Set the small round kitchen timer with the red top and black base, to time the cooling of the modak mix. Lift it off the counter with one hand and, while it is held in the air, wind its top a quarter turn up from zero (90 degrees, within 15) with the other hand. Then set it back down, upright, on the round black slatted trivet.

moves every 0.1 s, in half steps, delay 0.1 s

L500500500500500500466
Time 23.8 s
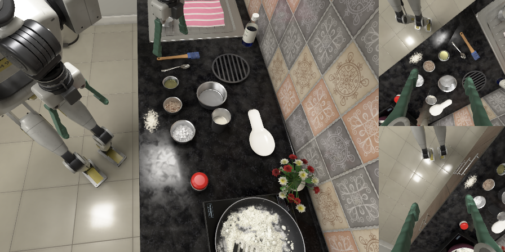C562 R429644334500600500563500578124e368555291 L487646409500600500563500578124e459558477

L501502501496504499500e494502514
L506504506489512497500e484508532
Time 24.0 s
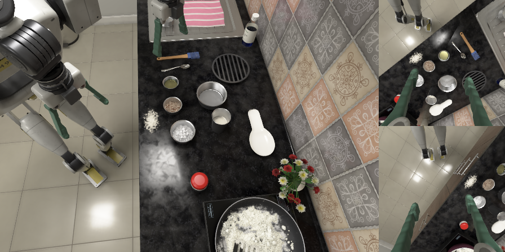C562 R429644334500600500563500578124e368555291 L487646409500600500563500577124e459558477

L510506510479522495500e483532566
L515510516469534494500
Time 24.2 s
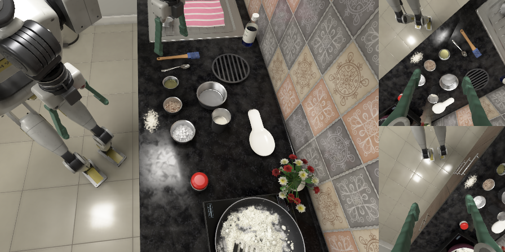C562 R429644333500600500563500578124e368555291 L488647410501600494568503574105e458558480

L520512514462540489500
L522516509461542485500
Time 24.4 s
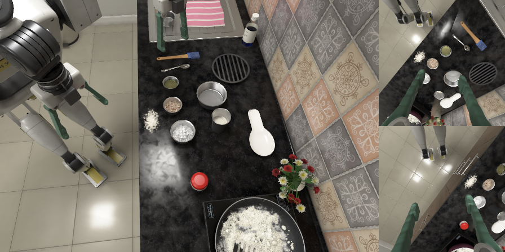C562 R429643334500600500563500578124e368556291 L489648411502598481577510563090e457565490

L521514502466540482500
L516512496476532484500
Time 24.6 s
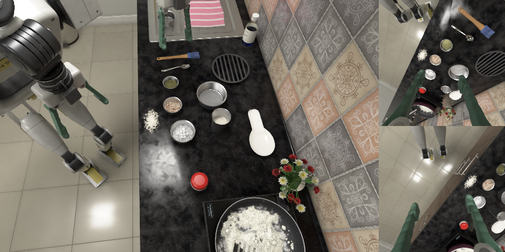C562 R429644334500600500563500578124e368556291 L492650412503594466587514548090e457579502

L511508492482524487500
L510506493485522487500
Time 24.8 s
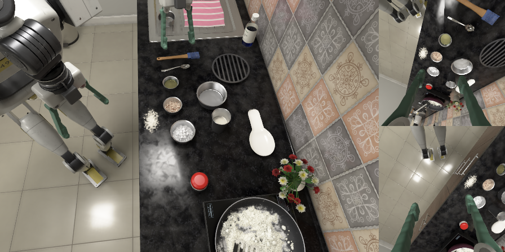C562 R429644334500600500563500578124e368556291 L493651411504591458592513537090e459591508

L511508495485520487500
L510508496487516490500e524592505
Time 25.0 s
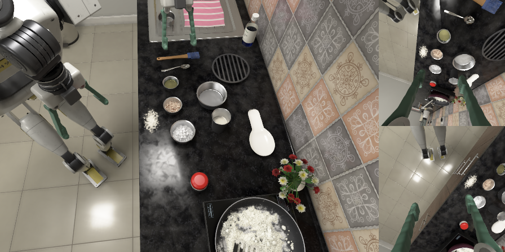C562 R429644334500600500563500578124e368556291 L494651411505588452595510528090e460601511

L509506492490514490500e513556499
L506504489495512489500e481488512
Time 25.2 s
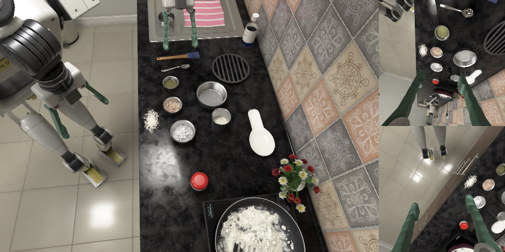C562 R429644334500600500563500578124e368556291 L496652410505585447597508522090e463612511

L503504492494510491500e456448526
L503504494493510493500
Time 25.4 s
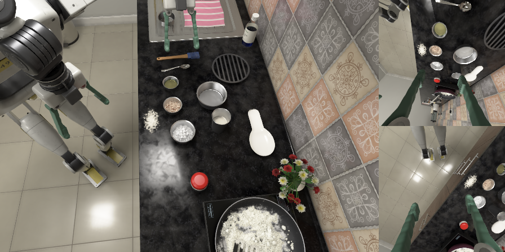C562 R429643334500600500563500578124e368555291 L496653408506584445598504518090e462612512

L506504494492510491500
L510504493490510490500
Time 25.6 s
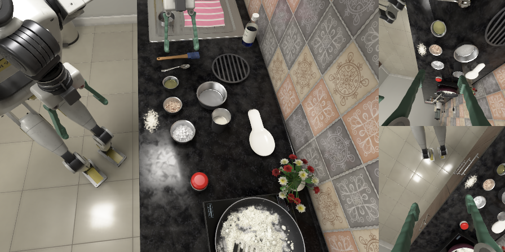C562 R429643334500600500563500578124e368556291 L496653408506582443599502514090e458608515

L516510479488520481500
L521514458482532467500
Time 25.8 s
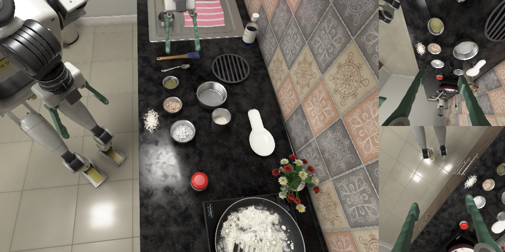C562 R429644334500600500563500578124e368555291 L498654407507579440600498509090e456607516

L525520437481540454500
L527524421484542446500
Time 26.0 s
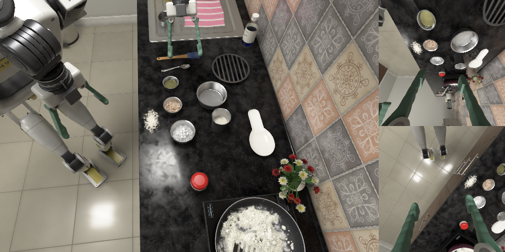C562 R429644334500600500563500578124e368555291 L500656401509574433599485496090e455607517

L529528406490542440500
L527530393496540435500
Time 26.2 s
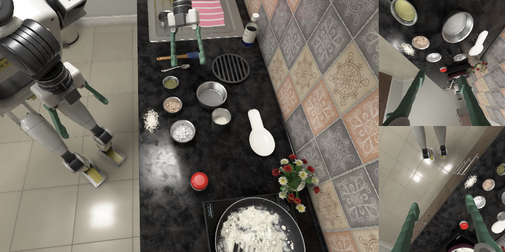C562 R429643334500600500563500578124e368555291 L503658393512568428592464482090e457610516

L523530392501534435500
L517530397508528439500e582592418
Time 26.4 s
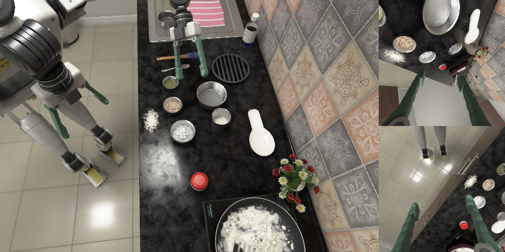C562 R429644334500600500563500578124e368555291 L506662381517564425577444470090e465618511

L513528401512524441500
L510528398517522439500
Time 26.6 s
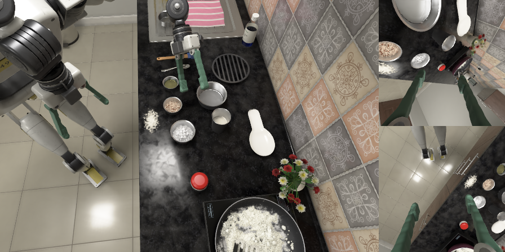C562 R429644334500600500563500578124e368555291 L507665371523562425560430461090e473629502

L509532397519520440500
L509534397524520438500
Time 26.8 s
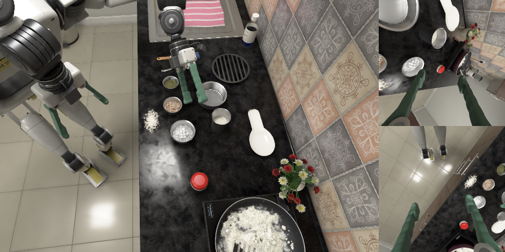C562 R429643334500600500563500578124e368555291 L508668360531561427540422452090e481637491

L505538395527520435500
L502540395531516431500
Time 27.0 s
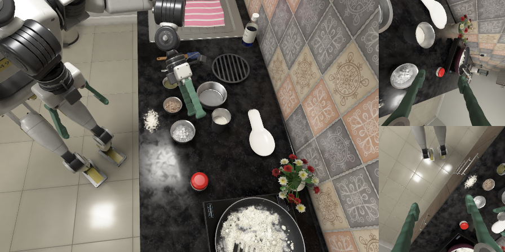C562 R429644334500600500563500578124e368555291 L509672349538559429517420443090e488644477

L498540397535514430500e527544346
L493542401538512430500e513538349
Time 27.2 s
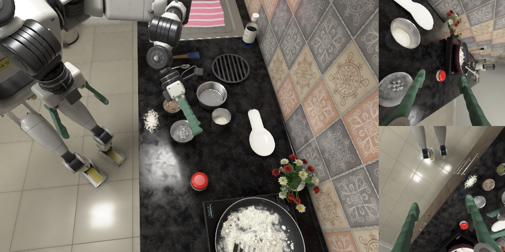C562 R429644334500600500563500578124e368555291 L509676338549556433493426433090e491650462

L492544408538510433500e500538361
L490540426535506441500e494530390
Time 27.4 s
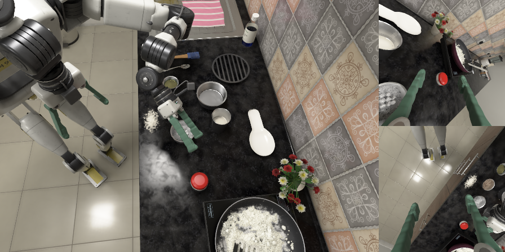C562 R429644334500600500563500578124e368555291 L509681327559551438473440425090e493654446

L491532445528502451500e494508419
L490526455523502458500e498480438
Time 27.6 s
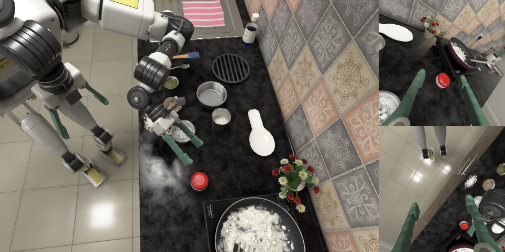C562 R429643334500600500563500578124e368556291 L508685320568546443460457419090e492657434

L488530459525500459500e503464428
L488530459528500457500e495462405
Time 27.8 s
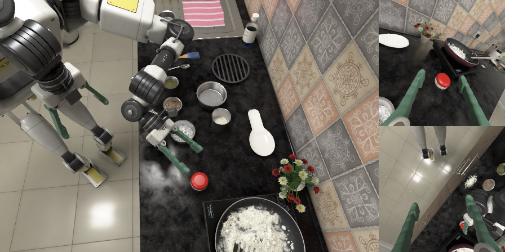C562 R429644334500600500563500578124e368556291 L507688315574540446455471416090e492656427

L488530462526498458500e485476404
L489522472520498469500
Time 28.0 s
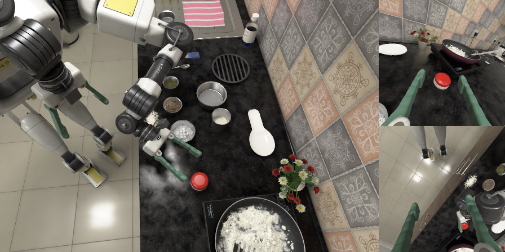C562 R429644334500600500563500578124e368555291 L505691310580532450451487414090e492651417

L493514484513498482500
hold
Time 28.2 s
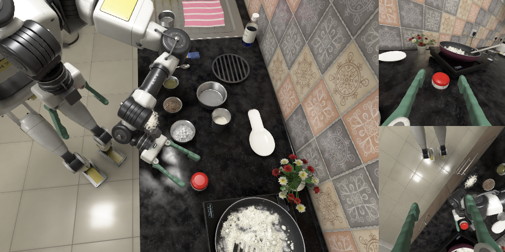C562 R429644333500600500563500578124e368555291 L504693308584527453451498413090e490651409

hold
L499502501
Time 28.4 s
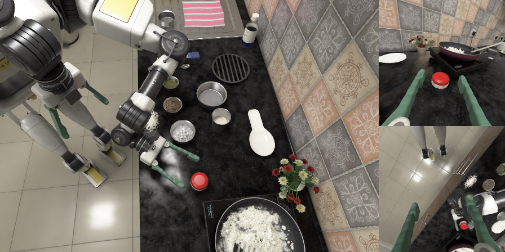C562 R429644334500600500563500578124e368555291 L504693307585526453452500412090e489651406

hold
hold
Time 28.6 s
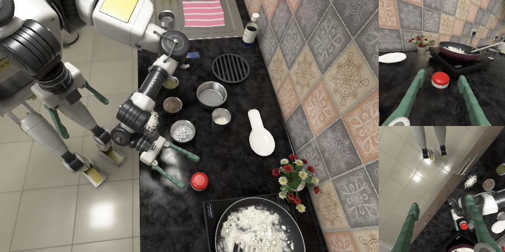C562 R429644334500600500563500578124e368555291 L504693307585526453452500412090e489651406

L506510497
L513524493
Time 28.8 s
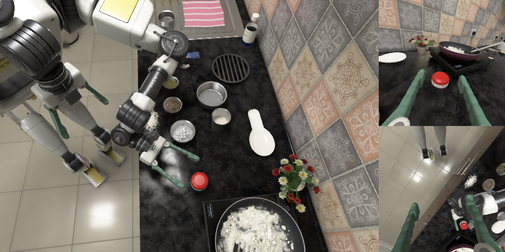C562 R429644334500600500563500578124e368555291 L504694307585526453452500412090e489651406

L521538488
L527550482
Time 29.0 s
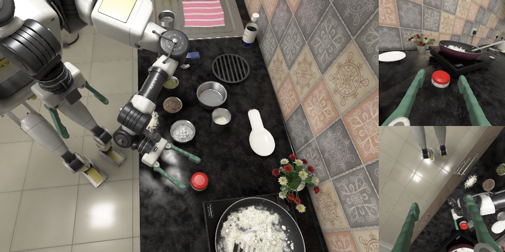C562 R429644334500600500563500578124e368555291 L506697307585526453452500412090e489649404

L530552482
L529546484
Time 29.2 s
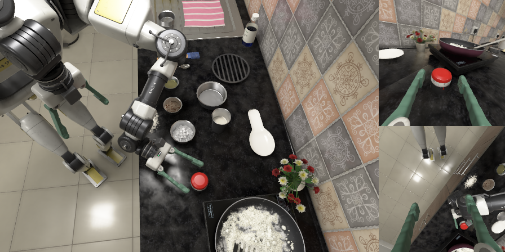C562 R429644334500600500563500578124e368555291 L509703305585525453452500412090e488643399

L524536488
L521526490501500501487
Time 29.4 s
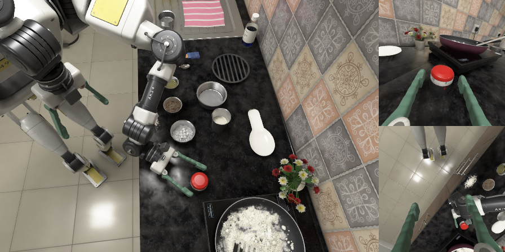C562 R429644334500600500563500578124e368555291 L512707303585525453452500412090e486639394

L516516493
L509510494501502501460
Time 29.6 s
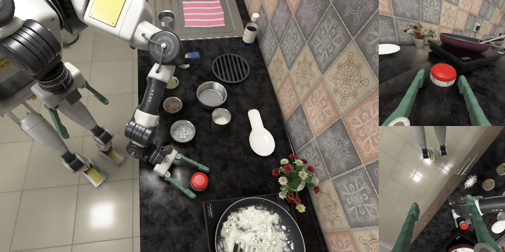C562 R429644334500600500563500578124e368555291 L514710302585525453452500412088e485638392

L504504499500500500460
L500500500500500500460
